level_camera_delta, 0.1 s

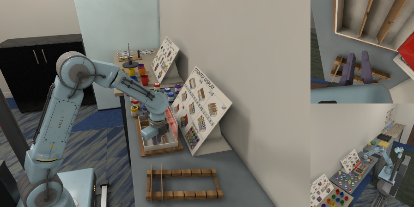R -11 609 685, 0 100 0, 75 0 66, 15. Base. Camera 694, -2 52 85, 100 4 0

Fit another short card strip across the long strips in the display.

R504499464500518500500 B500500500
